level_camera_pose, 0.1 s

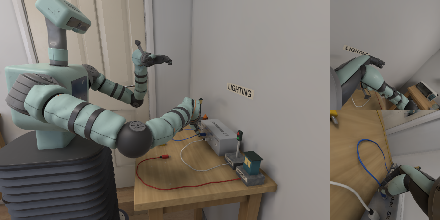R 151 353 708, 48 87 7, -14 0 99, 0, tips 14 31 105, 14 46 105, 6 37 58. L -32 22 690, -5 14 -99, -100 0 5, 81, tips 13 10 103, 18 -89 104, 3 -89 105. Base. Camera 1248, -1 31 95, 100 2 0
R538588427548587507486500599000t500500500i500500500m500500500 L492506423495514401400500505081t500500500i500500500m500500500 B500500500

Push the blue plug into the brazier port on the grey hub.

R539589427t500512496i502489496m500500497
